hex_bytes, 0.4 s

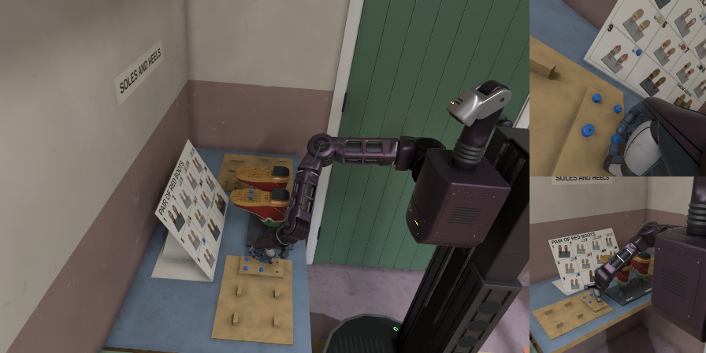R 45 900 835, 0 100 0, -92 0 39, 6, tips 14 26 90, 15 52 91, 5 36 62, -8 34 56, -18 33 50. Base. Camera 1676, 3 56 83, 100 -6 0

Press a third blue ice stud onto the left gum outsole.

800800800800800800EDA8007CB8028057E97FE800800800800800800800800800800800800
